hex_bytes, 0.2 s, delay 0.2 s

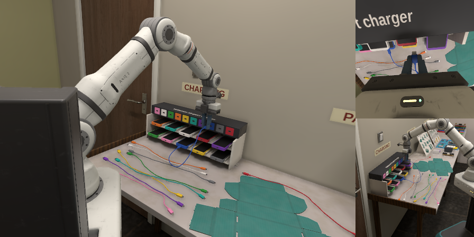R 161 344 958, 0 100 0, 80 0 -60, 14. Base. Camera 537, 2 31 95, 100 -7 0

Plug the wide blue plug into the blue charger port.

8168027FD800800800ED6800800800
